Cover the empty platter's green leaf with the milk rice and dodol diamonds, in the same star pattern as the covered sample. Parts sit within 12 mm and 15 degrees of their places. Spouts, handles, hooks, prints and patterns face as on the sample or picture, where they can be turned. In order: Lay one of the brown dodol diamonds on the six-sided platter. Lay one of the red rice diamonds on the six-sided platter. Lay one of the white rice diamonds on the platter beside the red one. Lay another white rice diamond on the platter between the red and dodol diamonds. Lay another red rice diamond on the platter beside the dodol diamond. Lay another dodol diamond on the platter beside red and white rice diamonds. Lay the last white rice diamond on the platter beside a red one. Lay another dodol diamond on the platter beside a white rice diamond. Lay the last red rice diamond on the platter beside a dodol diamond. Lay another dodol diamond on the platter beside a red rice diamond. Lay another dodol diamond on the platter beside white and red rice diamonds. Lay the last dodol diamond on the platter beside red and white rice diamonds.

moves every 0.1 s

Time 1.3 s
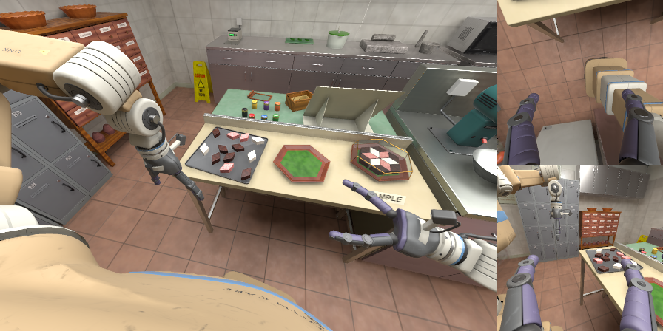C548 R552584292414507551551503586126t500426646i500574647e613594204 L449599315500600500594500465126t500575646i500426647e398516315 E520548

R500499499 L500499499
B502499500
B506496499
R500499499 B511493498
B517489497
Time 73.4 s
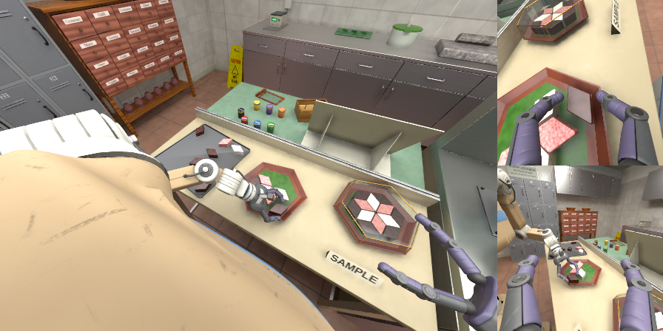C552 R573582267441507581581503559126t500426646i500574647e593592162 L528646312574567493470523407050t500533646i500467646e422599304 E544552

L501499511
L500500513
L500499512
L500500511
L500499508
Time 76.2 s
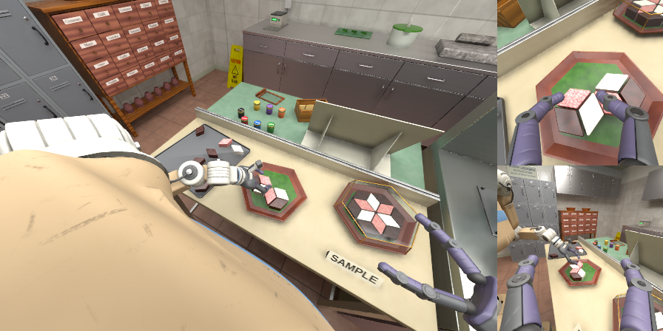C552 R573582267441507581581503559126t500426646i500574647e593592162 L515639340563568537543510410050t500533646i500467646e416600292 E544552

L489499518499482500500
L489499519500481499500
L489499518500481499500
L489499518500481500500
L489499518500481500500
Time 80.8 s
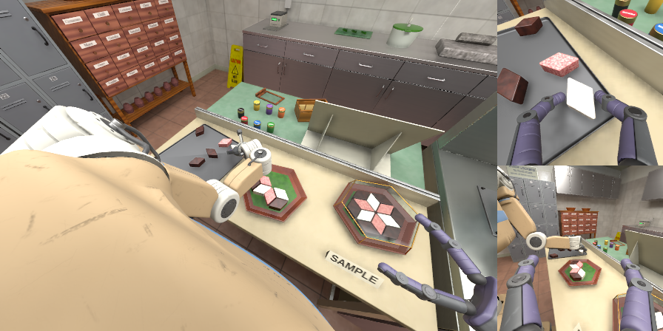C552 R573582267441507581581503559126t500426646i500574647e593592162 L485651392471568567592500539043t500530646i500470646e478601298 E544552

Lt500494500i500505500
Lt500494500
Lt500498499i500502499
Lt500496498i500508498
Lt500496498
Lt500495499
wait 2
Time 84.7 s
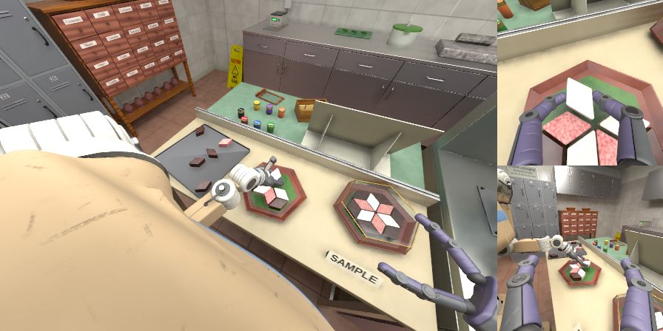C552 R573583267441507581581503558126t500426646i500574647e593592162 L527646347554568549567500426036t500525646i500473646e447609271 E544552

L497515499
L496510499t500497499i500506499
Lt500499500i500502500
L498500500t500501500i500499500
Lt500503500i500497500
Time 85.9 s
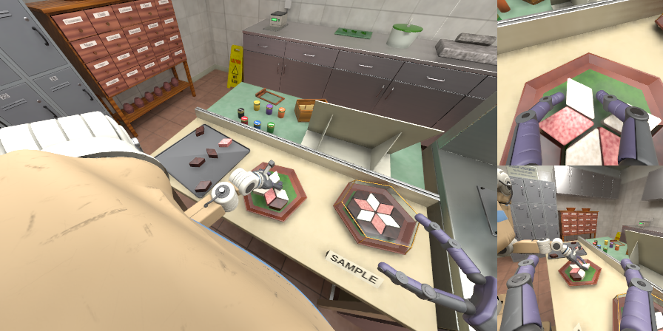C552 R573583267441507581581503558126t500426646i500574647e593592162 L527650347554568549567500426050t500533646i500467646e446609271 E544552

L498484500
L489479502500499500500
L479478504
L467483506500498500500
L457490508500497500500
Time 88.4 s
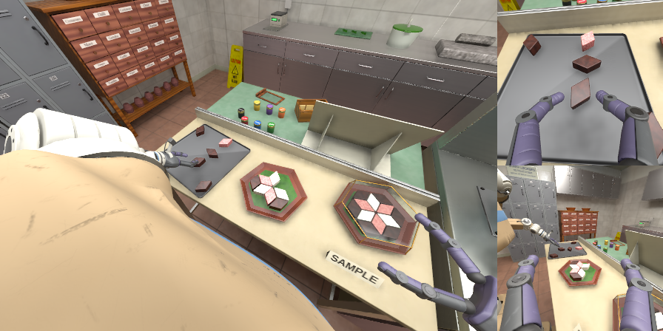C552 R573583267441507581581503558126t500426646i500574647e594592162 L435640368541568560582500443050t500533646i500467646e396584272 E544552

hold
hold
L501499498
hold
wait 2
L503503504
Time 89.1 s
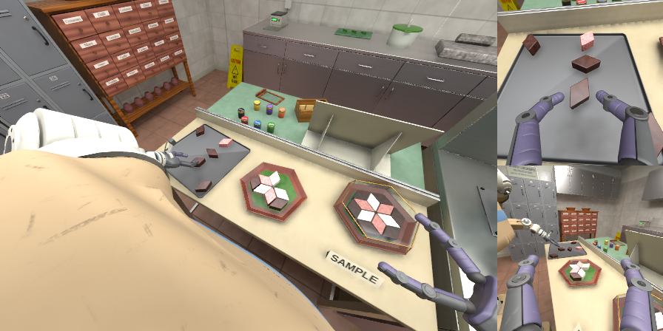C552 R573583267441507581581503558126t500426646i500574647e594592162 L435640368541568560582500443050t500533646i500467646e396584272 E544552

L506509509
L507516511
L506519510
L504517506
L502512501
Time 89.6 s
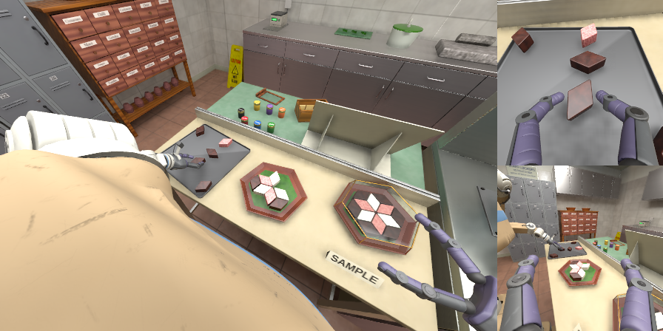C552 R573583267441507581581503558126t500426646i500574647e594592162 L438649372541568560582500443050t500533646i500467646e400589277 E544552

L500506498
hold
hold
Lt500495500i500505500
hold
Lt500495500i500505500
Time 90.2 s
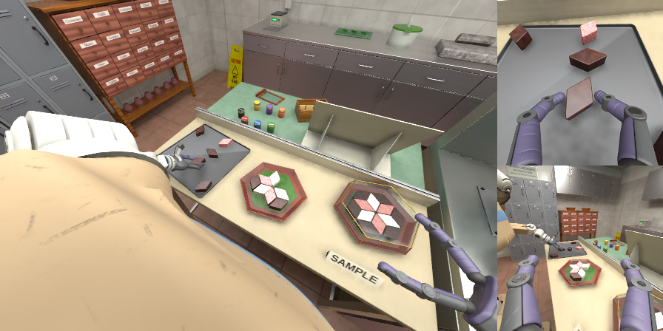C552 R573583267441507581581503558126t500426646i500574647e594592162 L438650372541568560582500443043t500530646i500470647e401590277 E544552

Lt500495500i500505500
Lt500494500i500505500
Lt500498499i500502499
Lt500496498i500508498
Lt500496498
Lt500495499i500508498
hold
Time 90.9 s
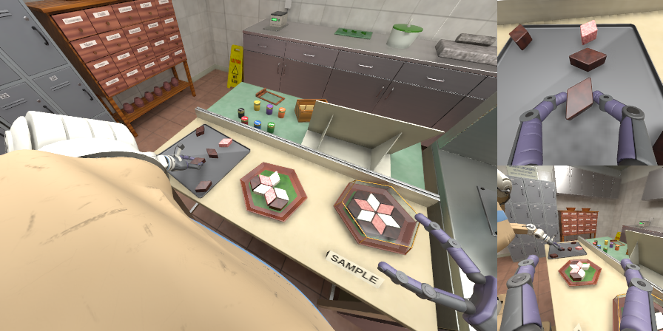C552 R573583267441507581581503558126t500426646i500574647e594592162 L438650372541568560582500443036t500526646i500473646e401590277 E544552

hold
L500491500t500495499
L501482499500501500500
L505475498500503500500
L512472497500505500500
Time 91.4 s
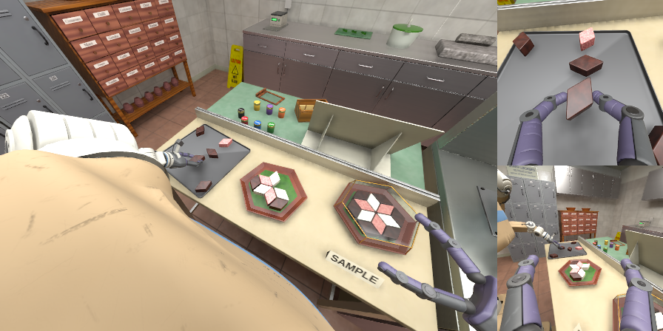C552 R573583267441507581581503559126t500426646i500574647e594592162 L440644372542568560581500442036t500526646i500473646e398588277 E544552

L525478494500509500500
L537486491500514500500
L545492490500517499500
L548497490500518499500
L549499489500519500500
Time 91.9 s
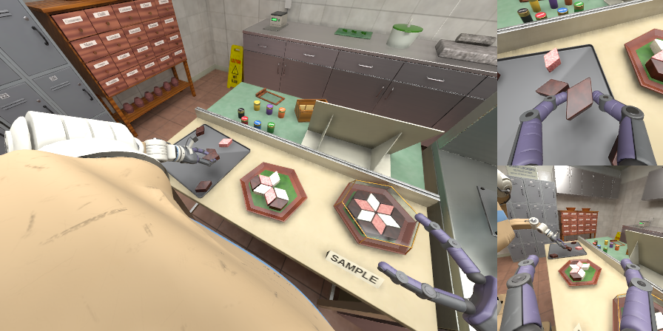C552 R573583267441507581581503558126t500426646i500574647e594592162 L460638368556568547564500423036t500526646i500473646e398587285 E544552

L549499489500519500500
L548499489500518499500
L549499489500519499500
L549499489500519500500
L548499490500518500500
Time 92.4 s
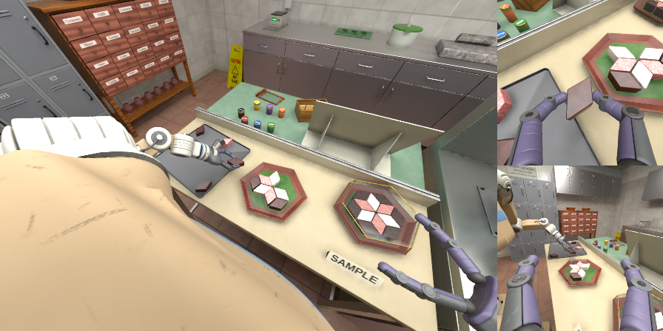C552 R573583267442507581581503558126t500426646i500574647e594592162 L487639361569568525534500406036t500526646i500474646e405589302 E544552

L549499490500519500500
L549499489500519500500
L549499489500518500500
L549499489500518499500
L549499490500519499500
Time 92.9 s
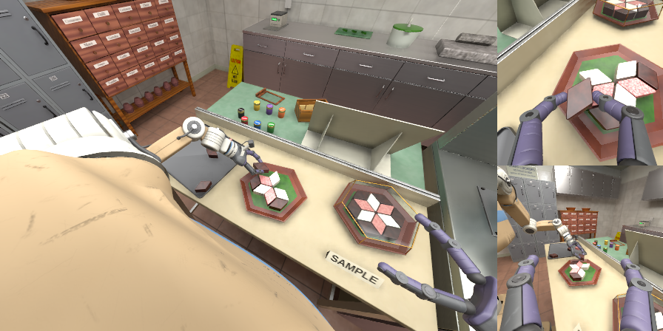C552 R573583267442507581581503558126t500426646i500574647e593592162 L514639355573568500500500400036t500526646i500474646e423592320 E544552

L548499490500518500500
L543498491500516500500
L538498491500514500500
L528498493500510500500
L518498496501507500500
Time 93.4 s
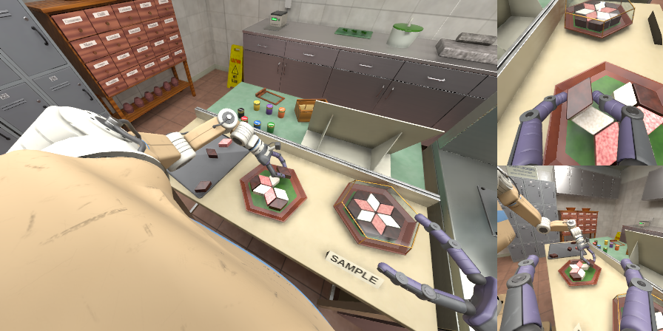C552 R573583267442507581581503558126t500426646i500574647e593592161 L536640350570568479472500404036t500526646i500473646e447588331 E544552

L507498498
hold
L499498499
hold
L500499499
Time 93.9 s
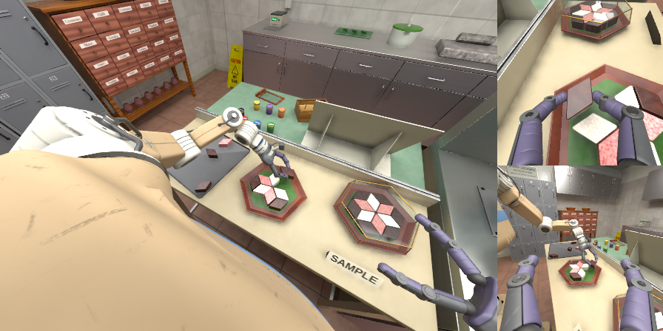C552 R573583267441507581581503558126t500426646i500574647e593592161 L538640350569568478469500405036t500526646i500473646e449588332 E544552

L500504499
L499510499
L498515499
L498518499
L497514499
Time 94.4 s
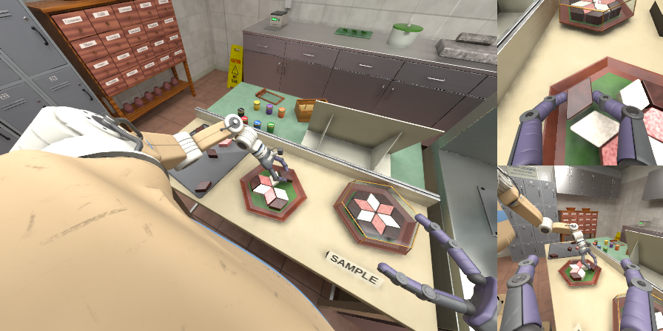C552 R573583267441507581581503558126t500426646i500574647e593592161 L538647350569568478469500405036t500526646i500473646e451589331 E544552

L497509499500500500500t500496499i500505499
L498504498t500499500i500502500
L499500499t500501500i500499500
Lt500503500i500497500
Lt500505500i500495500
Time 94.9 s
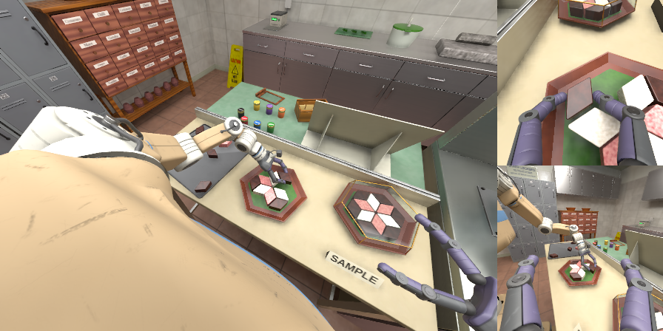C552 R573583267441507581581503559126t500426646i500574647e593592161 L538650350569568477469500405040t500528646i500471646e451589330 E544552

Lt500506500i500495500
Li500497500
hold
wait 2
L499491499
L498483500500499500500
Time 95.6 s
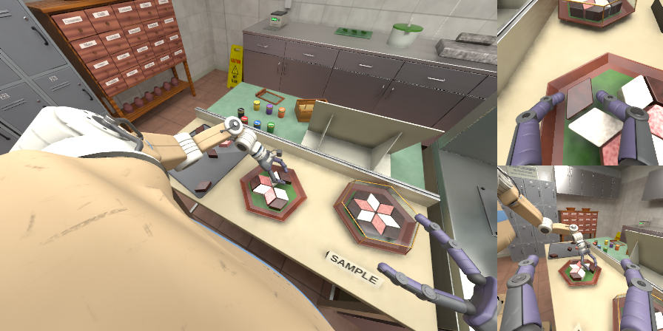C552 R573583267441507581581503559126t500426646i500574647e593592161 L538648350569568478469500405049t500533646i500468646e450589331 E544552

L490478504500495500500
L481477510500491500500
L474483515500487500500
L468490519500484500500
L466495521500482499500
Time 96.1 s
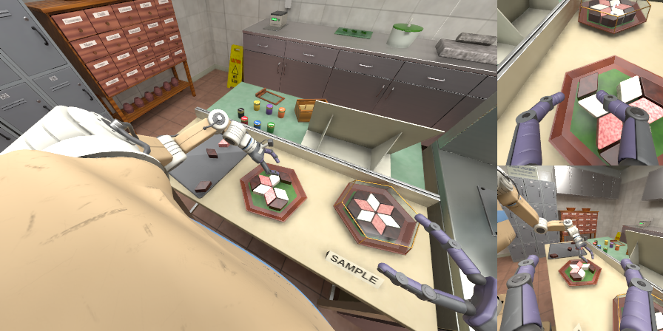C552 R573583267441507581581503559126t500426646i500574647e593592161 L527639357572569492488500401049t500533646i500468646e437590328 E544552

L467498521500482499500
L467499520500482500500
L467499520500482500500
L467500520500482500500
L467500520500483500500
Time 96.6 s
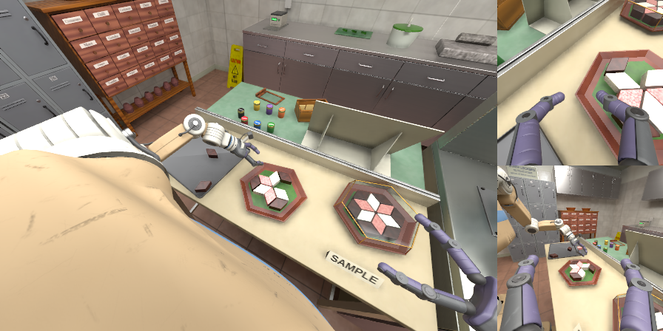C552 R573583267441507581581503559126t500426646i500574647e593592162 L509639370571569516523500403049t500533646i500468646e422591319 E544552

L467499520501483500500
L467499520501482500500
L468499520500482500500
L468499520500482500500
L468500521500482500500
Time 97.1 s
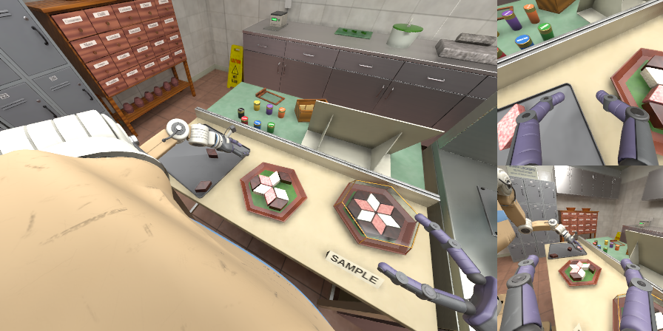C552 R573583267441507581581503559126t500426646i500574647e593592162 L491639382562568539553500415049t500533646i500468646e414591312 E544552

L468500521500482500500
L468499520501481500500
L468499520501482500500
L470499519500483501500
L473499517500484501500
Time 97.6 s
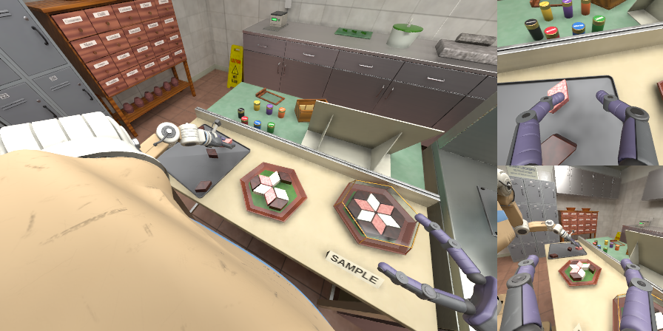C552 R573582267441507581581503559126t500426646i500574647e594592162 L473640395546568557578500437049t500533646i500468646e412592307 E544552

L478499514501488500500
L485499509501492500500
L493498504
L498498500500498500500
L500498499
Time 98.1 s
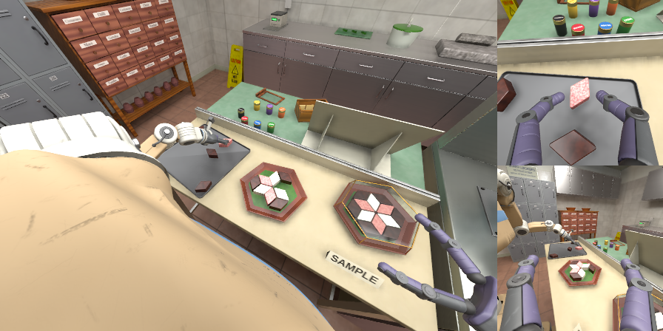C552 R573582267441507581581503558126t500426646i500574647e594592162 L466640399538568563586500449049t500533646i500468646e412593306 E544552

hold
hold
hold
L503504503
L505509508
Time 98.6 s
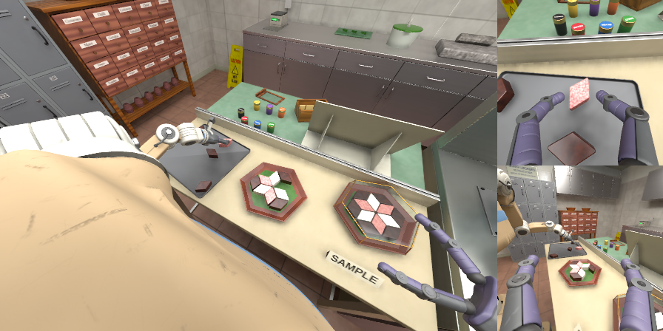C552 R573582267441507581581503558126t500426646i500574647e594592162 L467642401537568563586500449049t500533646i500468646e413594306 E544552

L506514511500499500500
L506518510e512503509
L504517505e508503506
L501513501e505503502
L500506499e503502500
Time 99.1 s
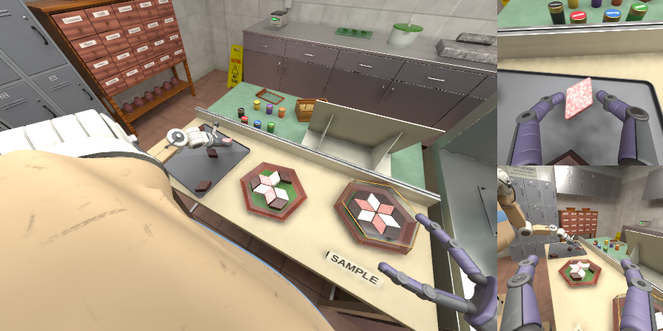C552 R573582267441507581581503558126t500426646i500574647e594592162 L469650404537568563586500450049t500533646i500468646e418595310 E544552

Le502500500
hold
Lt500495500i500505500
hold
Lt500495500
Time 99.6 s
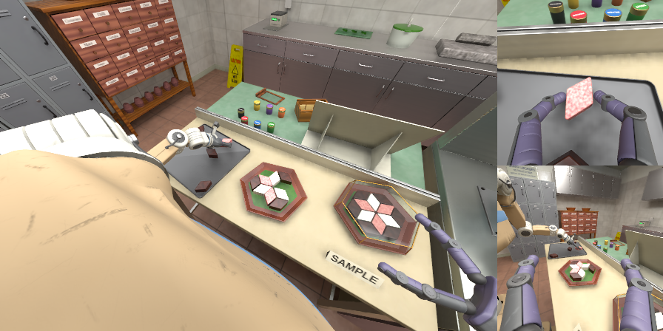C552 R573582267441507581581503559126t500426646i500574647e594592162 L469650405537568563586500450041t500529646i500471646e418595310 E544552

Lt500495500i500505500
Lt500495500i500505500
Lt500499500i500502500
Lt500496498i500507498
Lt500495498i500508498
Lt500494498i500509498
Lt500494499i500508498
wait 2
L500491499
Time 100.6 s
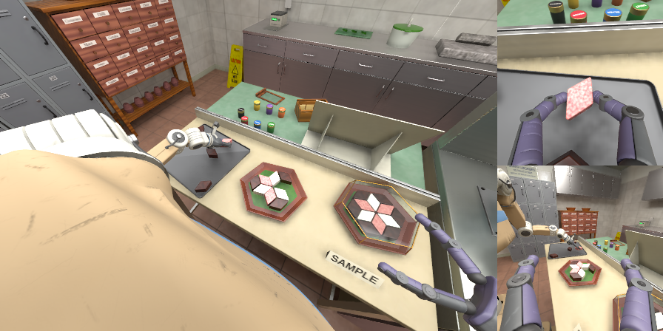C552 R573582267441507581581503558126t500426646i500574647e594592162 L469650404537568563586500450036t500526646i500474646e418595310 E544552

L500483498
L502476496
L507473492
L517478483500502500500
L526485474500503500500
